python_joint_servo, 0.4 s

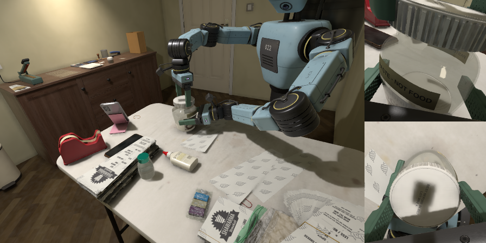R joints 99 -8 -100 51 -77 87 -135, 515 70 883, 1 -1 -100, 22 -97 1, 89. L joints 67 38 -106 113 -29 -60 -74, 518 66 798, 92 -36 -17, -37 -93 -1, 98. Torso joints 158. Camera 612 810 1204, -9 -86 -50, -98 16 -9
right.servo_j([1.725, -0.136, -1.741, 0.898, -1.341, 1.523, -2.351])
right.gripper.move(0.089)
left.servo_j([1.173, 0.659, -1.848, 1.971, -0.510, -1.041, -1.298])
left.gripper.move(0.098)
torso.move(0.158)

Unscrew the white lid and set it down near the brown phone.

right.servo_j([1.748, -0.140, -1.727, 0.886, -1.330, 1.548, -2.357])
right.gripper.move(0.079)
left.servo_j([1.171, 0.658, -1.847, 1.970, -0.514, -1.042, -1.296])
left.gripper.move(0.089)
